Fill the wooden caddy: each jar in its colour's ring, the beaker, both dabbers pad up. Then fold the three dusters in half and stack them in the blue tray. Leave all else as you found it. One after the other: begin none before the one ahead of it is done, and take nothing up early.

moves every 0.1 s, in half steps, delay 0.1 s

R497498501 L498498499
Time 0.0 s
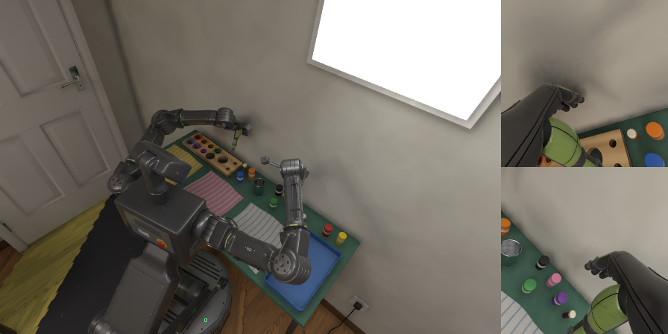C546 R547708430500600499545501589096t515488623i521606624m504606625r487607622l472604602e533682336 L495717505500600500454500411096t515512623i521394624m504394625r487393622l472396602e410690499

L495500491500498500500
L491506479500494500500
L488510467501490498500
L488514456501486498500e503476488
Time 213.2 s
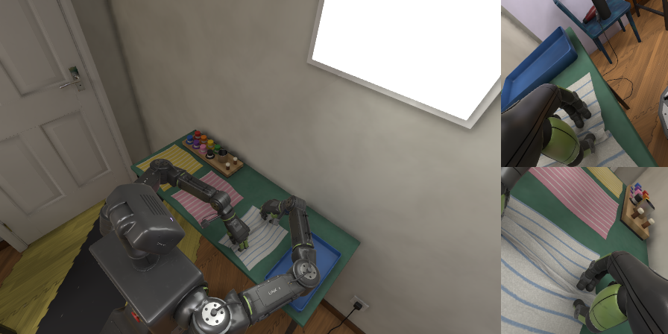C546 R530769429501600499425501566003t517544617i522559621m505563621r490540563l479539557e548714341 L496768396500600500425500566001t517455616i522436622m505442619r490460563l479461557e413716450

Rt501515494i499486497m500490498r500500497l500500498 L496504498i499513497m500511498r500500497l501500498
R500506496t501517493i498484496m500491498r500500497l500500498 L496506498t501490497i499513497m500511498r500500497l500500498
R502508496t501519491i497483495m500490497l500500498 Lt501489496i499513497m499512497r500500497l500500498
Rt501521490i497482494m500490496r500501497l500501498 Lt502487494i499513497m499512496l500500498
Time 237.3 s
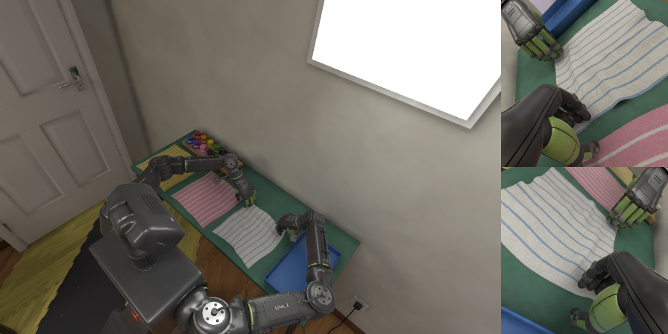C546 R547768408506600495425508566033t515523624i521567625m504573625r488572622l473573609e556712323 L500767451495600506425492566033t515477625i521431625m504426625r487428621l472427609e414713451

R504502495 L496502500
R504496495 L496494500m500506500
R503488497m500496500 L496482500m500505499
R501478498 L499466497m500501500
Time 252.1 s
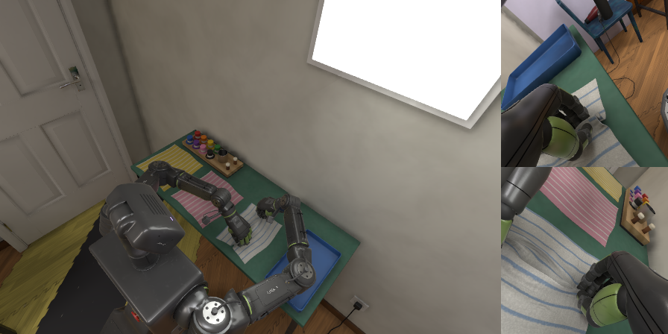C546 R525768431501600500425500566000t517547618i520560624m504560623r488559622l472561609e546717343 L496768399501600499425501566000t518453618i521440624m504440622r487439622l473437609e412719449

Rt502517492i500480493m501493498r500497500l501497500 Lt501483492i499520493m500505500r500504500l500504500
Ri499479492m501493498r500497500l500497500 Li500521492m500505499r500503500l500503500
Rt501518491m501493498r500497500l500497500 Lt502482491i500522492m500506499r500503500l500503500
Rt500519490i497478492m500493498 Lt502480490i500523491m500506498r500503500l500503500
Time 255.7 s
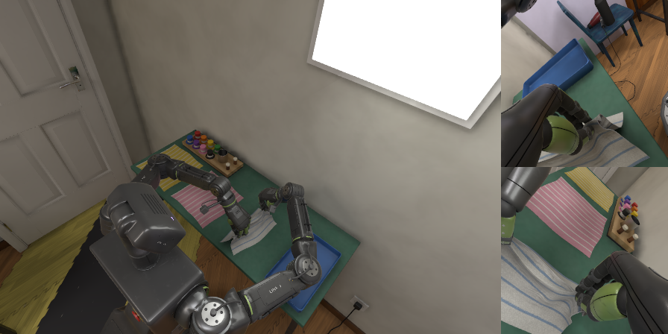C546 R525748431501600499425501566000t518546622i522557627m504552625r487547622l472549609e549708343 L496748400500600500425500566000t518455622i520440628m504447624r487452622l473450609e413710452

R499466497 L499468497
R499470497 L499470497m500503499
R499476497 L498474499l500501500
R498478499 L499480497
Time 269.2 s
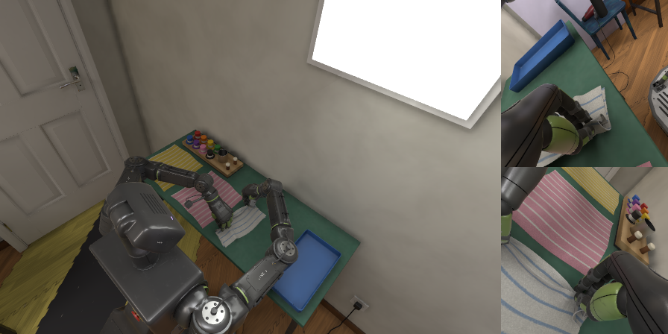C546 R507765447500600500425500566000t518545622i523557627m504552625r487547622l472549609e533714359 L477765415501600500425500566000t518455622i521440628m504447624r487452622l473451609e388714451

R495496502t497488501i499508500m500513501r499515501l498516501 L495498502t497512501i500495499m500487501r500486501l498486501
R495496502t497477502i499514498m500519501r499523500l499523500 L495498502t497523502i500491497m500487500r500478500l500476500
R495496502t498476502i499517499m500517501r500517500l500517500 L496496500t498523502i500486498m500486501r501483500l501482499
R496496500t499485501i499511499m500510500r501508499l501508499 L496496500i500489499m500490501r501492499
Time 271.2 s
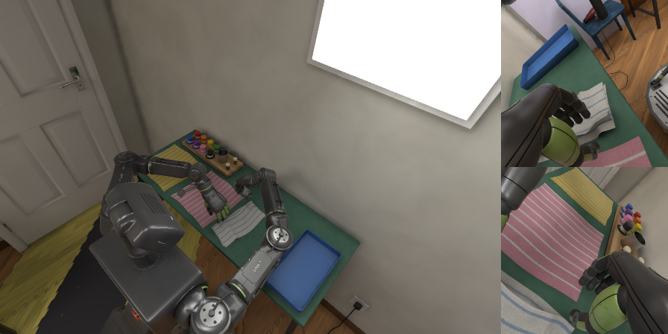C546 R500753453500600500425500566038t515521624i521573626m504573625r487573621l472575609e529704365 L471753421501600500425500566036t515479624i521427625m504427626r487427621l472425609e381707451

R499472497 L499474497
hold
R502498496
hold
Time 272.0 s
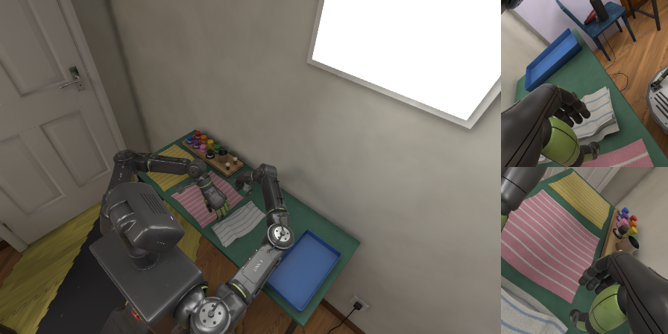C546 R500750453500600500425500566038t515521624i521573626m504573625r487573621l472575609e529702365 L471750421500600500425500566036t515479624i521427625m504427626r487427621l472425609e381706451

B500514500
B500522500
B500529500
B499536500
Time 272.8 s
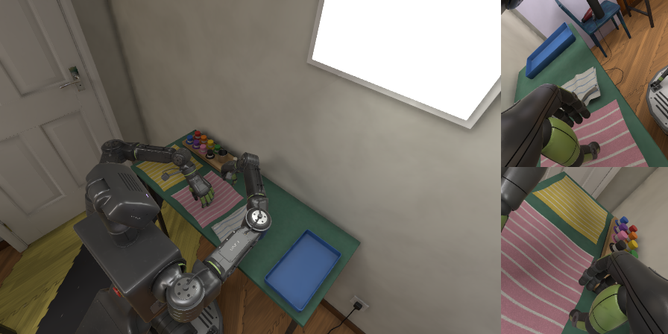C546 R479750472500600500425500566038t515521624i521573626m504573625r487573621l472575609e507702384 L449750440500600500425500566036t515479624i521427625m504427626r487427621l472425609e359706470

B499559500
B499561500
B500562499
B500562499
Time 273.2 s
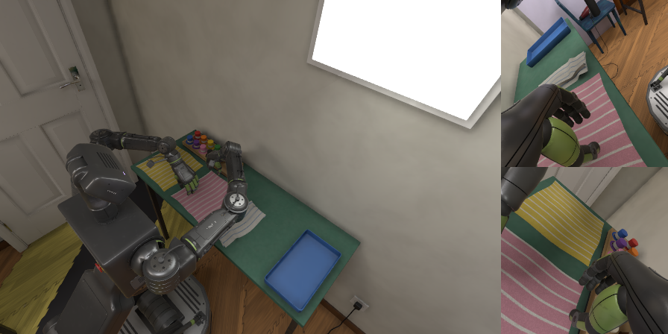C546 R456750492500600500425500566038t515521624i521573626m504573625r487573621l472575609e488702401 L427750460501600500425500567036t515479624i521427625m504427626r487427621l472425609e339706488

B499562500
B499560500
B500557499
B500554499
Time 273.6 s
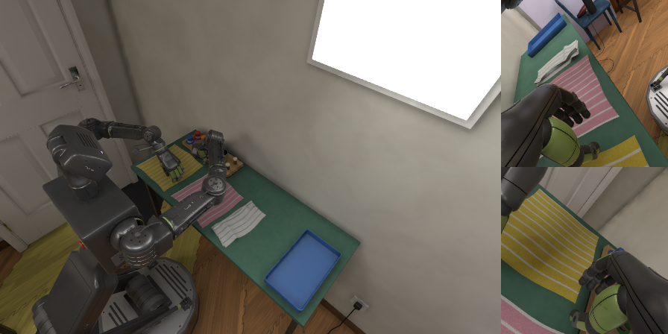C546 R439750507500600500425501566038t515521624i521573626m504573625r487573621l472575609e468702419 L409750475501600500426501567036t515479624i521427625m504427626r487427621l472425609e320706505

B499550500
B499544500
B500539500
B500533499
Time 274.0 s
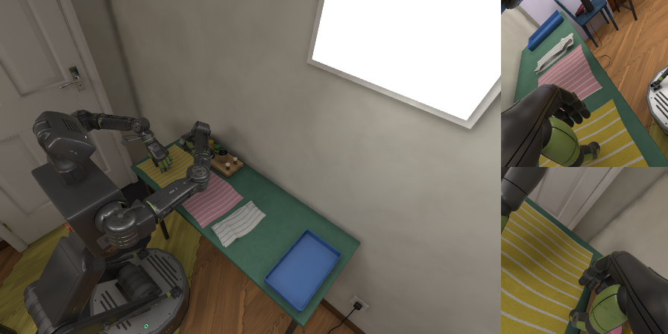C546 R423750522500600500425500566038t515521624i521573626m504573625r487573621l472575609e453702432 L393750490501600500426501567036t515479624i521427625m504427626r487427621l472425609e305706519

B500526499
B500518500
B500511500
hold
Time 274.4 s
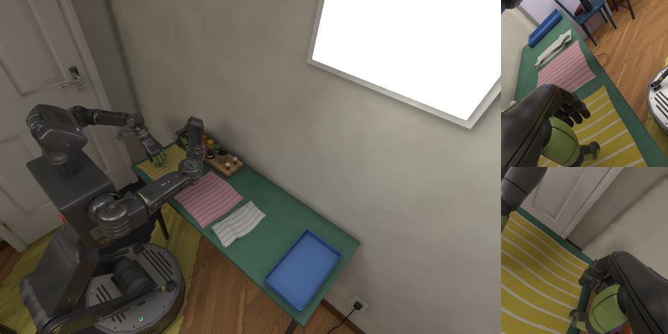C546 R418750526500600500425501566038t515521624i521573626m504573625r487573621l472575609e447702437 L388750495501600500426501567036t515479624i521427625m504427626r487427621l472425609e299706525

hold
hold
hold
hold
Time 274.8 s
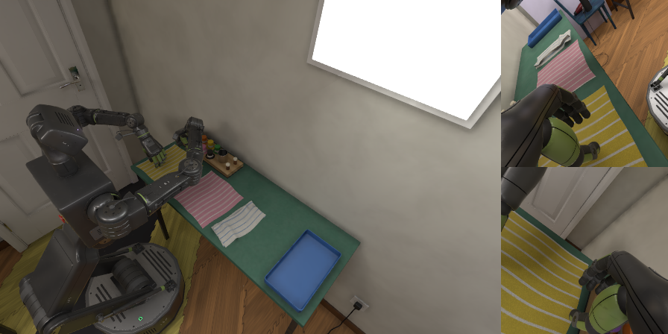C546 R419750526500600500425500566038t515521624i521573626m504573625r487573621l472575609e447702438 L389750494500600500426500567036t515479624i521427625m504427626r487427621l472425609e299706525

R496508498t500493500i500507500m500508500r500508500l500507500 L496508498t500507500i500493500m500493499r500493500l500492500
R497518497t500490500i500510500m500511500r500511500l501509500 L496518498t500511500i500489500m500489499r500489500l501491501
R496524494 L496524498m500491500
R495526496r500505500l500504500 L496528498l500496500
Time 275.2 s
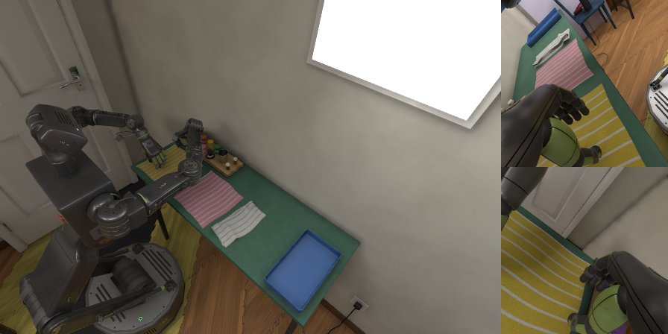C546 R418753526500600500425500566055t515512624i521582626m504582625r487582621l473583609e446704437 L388753494500600500426500567055t515488624i521418625m504418625r487418621l473417610e298708524

R493528495500502500500l499503500 L494528500500500500500i500499500
R493530495 L494528500l499498500
R495528496501500498500l500501500 L496528498l500499500
R495528496501500498500 L497530497
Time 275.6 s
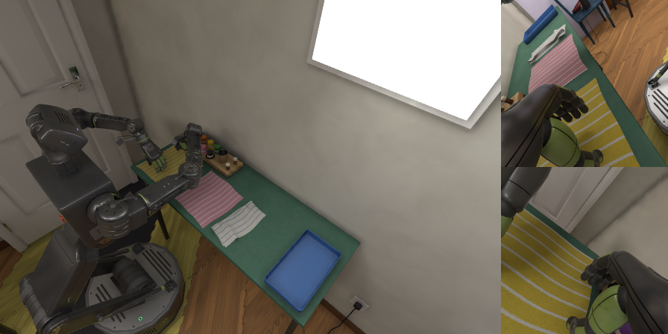C546 R417760526501600500426501567058t515511624i521583625m504584625r487584621l472586609e446708437 L387760495500600500426501567058t515490624i521417625m504417625r487416621l472414609e297710523

R497524497 L497526497
R499522497 L499522497
R499516497 L501514498
R499510497500500500500 L501510498
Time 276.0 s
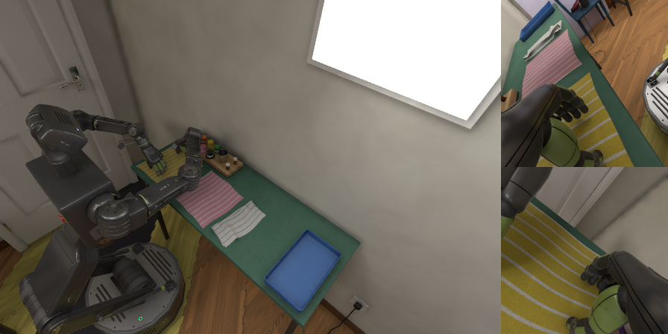C546 R416766525501600499426501567058t515511624i521583625m504584625r487584621l472586609e445711437 L386766495500600500426501567058t515490624i521417625m504417625r487416621l473414609e296712523

hold
hold
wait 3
R503496497 L502498496
hold
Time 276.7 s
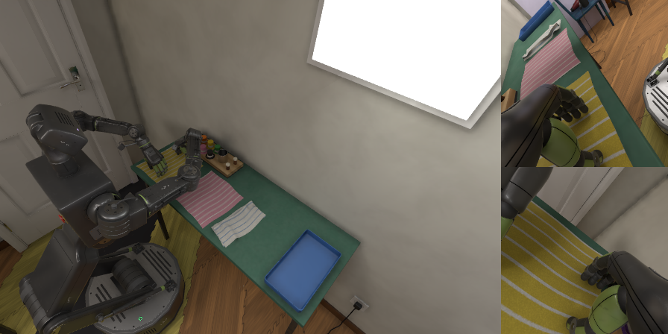C546 R416766525501600499426501567058t515511624i521583625m504584625r487584621l472586609e445711437 L386766495500600500426501567058t515490624i521417625m504417625r487416621l473414609e296713523

hold
hold
R499500497t500499500i500501500 L499500497i500499500m500499500r500499500l500499500
R499504497 L499502497
R500506496 L499506497
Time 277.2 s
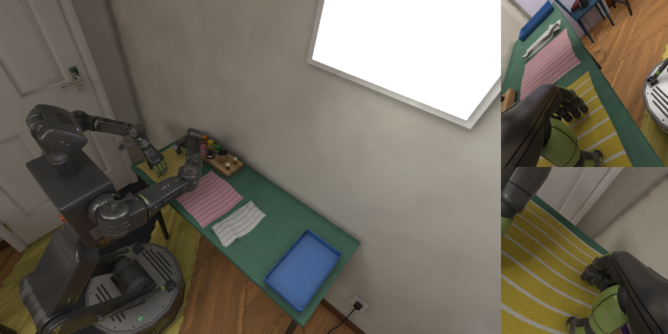C546 R416767525501600499426501567058t515510624i521583626m504584625r487584621l472586609e444712437 L387767494500600500426501567058t515490624i521416625m504417625r487416621l472414609e296713523

R500506496 L501508498
R502508496 L501506498
R501508498 L501506498
R501508498 L501508498
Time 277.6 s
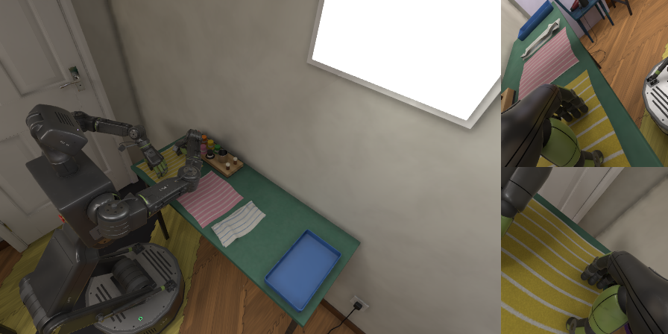C546 R416768525501600500426501567059t515510624i521583625m504583625r487584621l472586609e444713437 L387768494501600500426501567059t515490624i521416625m504417625r487416621l472413609e297713522

R501510498
Rm500501501
R502508496t501501501i500502500m500502501
Lt500499501m501498501
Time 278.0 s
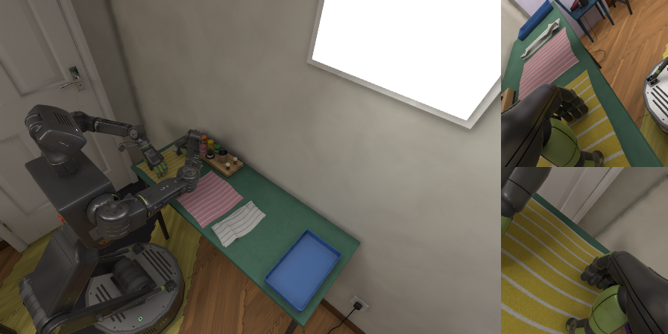C546 R416768525501600500426500567059t514509624i521583625m504583625r487584621l472586609e444713437 L387768494501600500426501567059t515491624i521416625m504417625r487416621l472413609e297713522

Ri501502500
Rm500503501 Li500499501
Lt499499500m500498500
hold
Rt501500500i499501500m499505501r500502500l500501500 L499506497t499500500i500499500m500496500r500499500l500499500
Lt499500500i500498499
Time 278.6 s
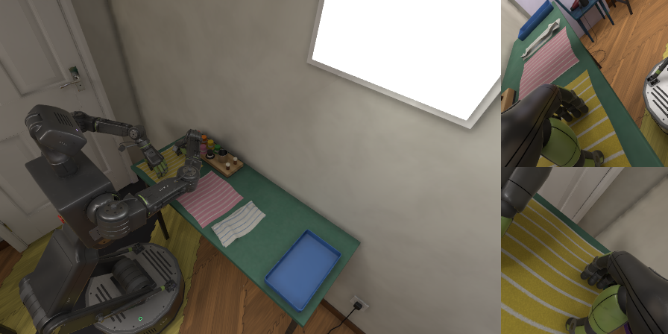C546 R416768525501600500426501567060t515509625i521584625m504583625r487584621l472587609e444713437 L387768494501600500426501567060t515491625i521416626m504415625r487415621l472413609e297713522

R502508496498500499500t501499500m499506501r500501500l500501500 Lm500499500
Rt502499500 Lt499501500m499501500
Rt501504500i500495500m500496501r500495500l500495500 Lt499496500i500505500m500505500r500505500l500504500
Lt500496500
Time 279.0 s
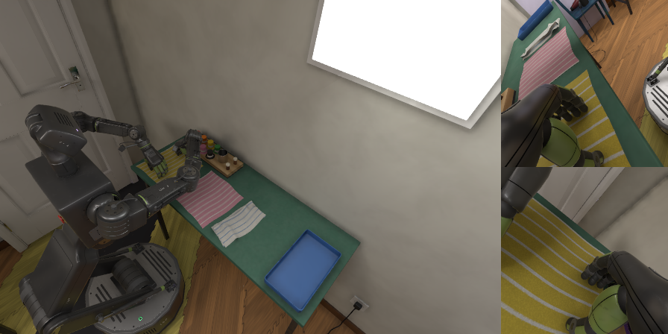C546 R416768525501600500425501567058t515510625i521583625m504582625r487583621l472584609e444713438 L387768494500600500426500567060t515491625i521417625m504415625r487417621l472415610e297713522

Rm500495500r500495500l500496500 L500508500i500506500m500505500r500505500l500504500
Rt500504500i500495500m500495500r500495500l500496500 Li500505500m500505500r500505500l500504500
Rt500504500i500495500m500495500r500495500l500496500 Li500505500m500505500r500505500l500504500
Ri500495500m500499500r500495500l500496500 L498506499t499500500i500505500r500505500l500504500
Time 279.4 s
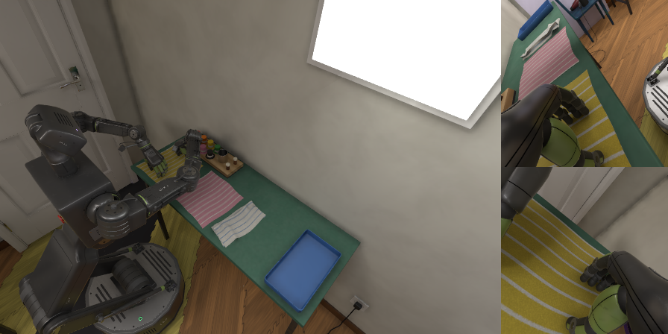C546 R416768526501600500425501567054t515510625i521578625m504581625r487578621l472580609e444713438 L387768494501600500426500567056t516491625i521422625m504417625r487423621l472419610e297713523

R504510495i500495500r500495500l500496500 L498506499i500505500m500505500r500505500l500504500
Rt500505500i500495500r500495500l500496500 Lm500505500r500505500l500504500
Rr500495500l500496500 Li500505500m500505500r500505500l500504500
Rt501507499i500496499m500498500r500501500l500499500 L498508499m500505500r500505500l500504500
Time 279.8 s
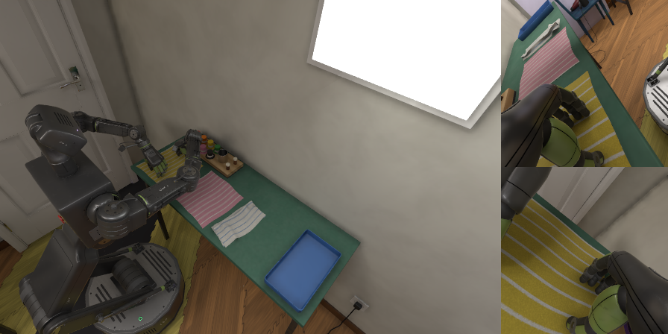C546 R416768526501600500426501567054t515511625i521578626m504581625r487571621l472574609e444713438 L387768494501600500426501567054t515492625i521424625m504422625r487430621l472425609e297713522

R504508495t502522497i500488498m500494499r500502500 Li500501500m500505500r500505500l500504500
Rt503536491i500480496m500489498r500502500 Lm500505500r500505500l500504500
Rt504539488i500478495m500486498r500498500l500498500 Lm500506500r500505500l500505500
R503508497t503529489i500480495m500487498r500493500l500494500 L497506501501500503500t500492500i500503500m500502500r500496500l500499500
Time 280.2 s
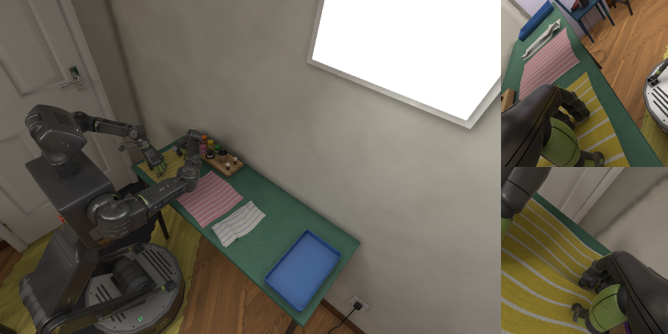C546 R416768525501600500426501567010t517542618i521563623m504572623r487573621l472574609e443713438 L387768494501600500426501567053t515492625i521424625m504423626r487435621l472430610e297713522

Ri499484495m500488498r500491500l500491500 Lt501476497i500512498m500507498r500495500l500499500
R504508495t501512495i499484495m501490498r500491500l500491500 Lt503462492i500520496m500512497r500496500
Rt501513494i499482495m501493499r500493500l500493500 L498508499t503459488i499523494m500514497r500502500l500503500
Rt502515493i500481494m500495499r500494500l501494500 L499506497t503470488i499520494m500513497r500507500l500507500
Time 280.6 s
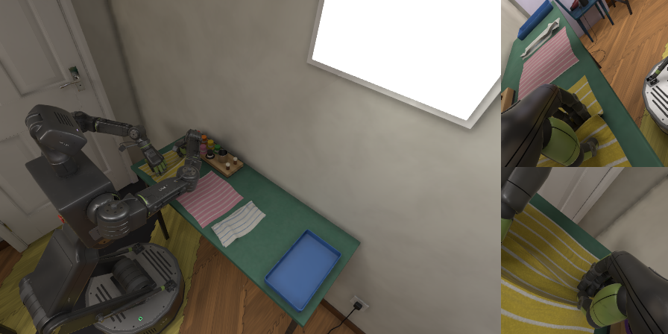C546 R416768526501600500426501567000t517546618i520560624m505559622r487561622l472563609e443713438 L387768494500600500426500567003t517456617i520441622m504435623r487432622l472430610e297714522

Rt502516492i500481493m500495499r500495500 Lt501485493i499516495m500512498r500510500l500510500
Rt502518491i499480493m500494500r500495500l500496500 L498506499t502488495i500516495r500508500l501508500
R503510493t501519490i498479492l500497500 Lt502486495i500517495m500508499r500507500l501507500
R503510493t501520490m500495499r500497500l500496500 Lt502484493i500519494m500508498r500506500l500506500
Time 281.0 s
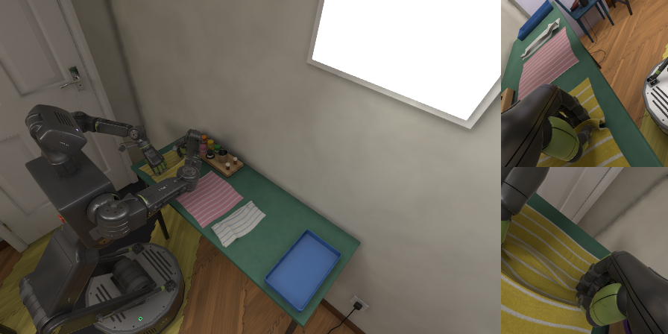C546 R416768526501600500426500567000t517546619i520559625m504555623r487556622l472558609e443713438 L387768494501600500426501567000t517455618i521442624m504443623r487443622l473441610e297714522

Rt502521489i500478491m500495498r500497500l500496500 Lt502482492i499520493m500509498r500505500l500505500
R506510496t503521489i500477491m500495498r500497500 Lt502481490i499521492m500509497r500505500l500505500
Rt504522488r500497500l500498500 Lt502479489i499522491m501509497r500504500l500504500
R508510497i502476490m500496499r500497500l500498500 Lt504478489i501523491m501509497r500504500l500504499
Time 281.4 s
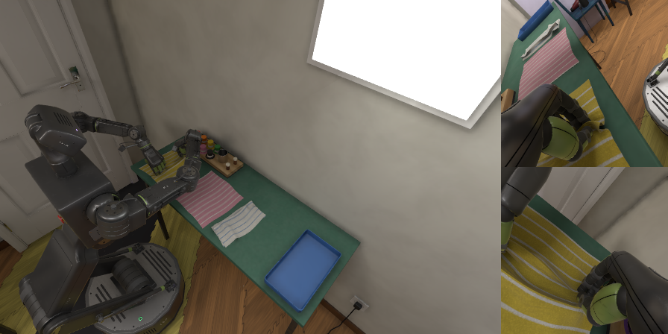C546 R416768526501600500426501567000t518549619i522556625m504552622r487553622l472555609e443713438 L387768494501600499426501567000t515456619i517444625m504446623r487448622l472446610e297714522

Rt502521488i498478490m500495499r500497500l500498500 L498508504
Rt502522488i497477490l500498500 Lt504476488i501524490m500510496r500503500l500503500
Rr500498500l500498500 Lt504475487i500525489m500511495r500503500l500503500
Rt503523487i499476490m501495498r500498500 Lt503474486
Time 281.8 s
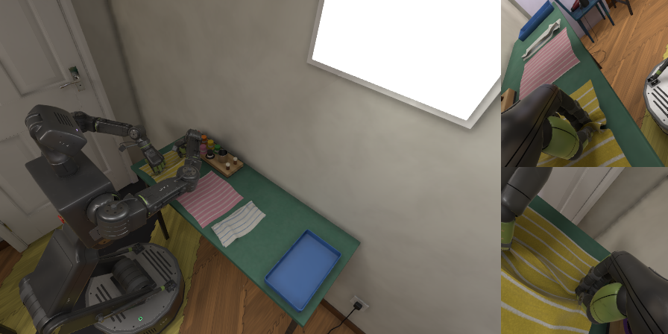C546 R416768526500600500426500567000t518548620i522555626m504551622r487550622l472552610e443713438 L387768495501600500426501567000t517457621i521445626m503449624r487451622l472450609e297713522

Rt502524486i497476489l501498500 Lt503473486i498526489m502510496
Rm500495498r500498500
R505512493t503525485i498476489m500494498l500498500 Lt503472485m501510495
Lt503470484i498527488m500510495
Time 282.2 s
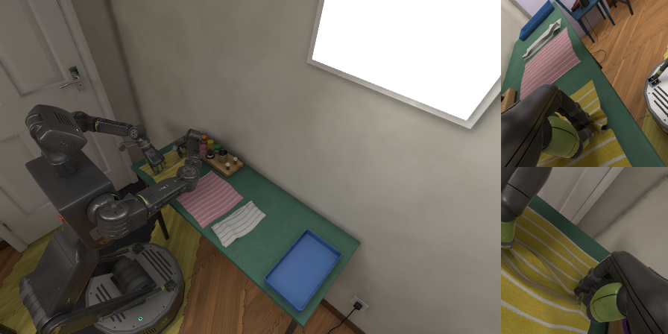C546 R416768526500600500426500567000t518548620i522554626m504550622r487548622l473550610e443713438 L387768495501600500426501567000t517458622i521445627m504450625r487452622l472451609e297713523

Rt503526485 Lm501511495
Ri497475489r500499500 Lt503469483i498527487
hold
Rt503527484i497475488m501494497
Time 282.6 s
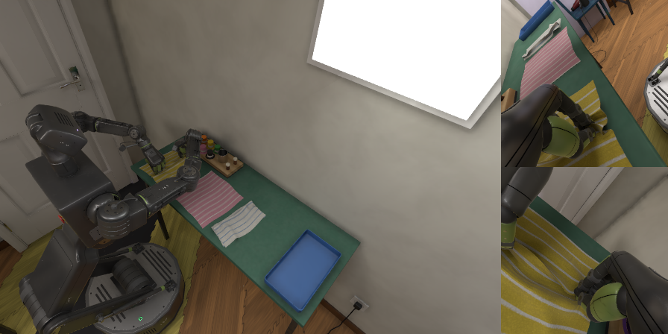C546 R416768526500600500426500567000t518547621i522553627m504549623r487547622l472549610e444713438 L387768495501600500426501567000t518458622i522446627m508451625r487452622l472451609e297713523

Rt503528484
hold
Ri497475488
hold
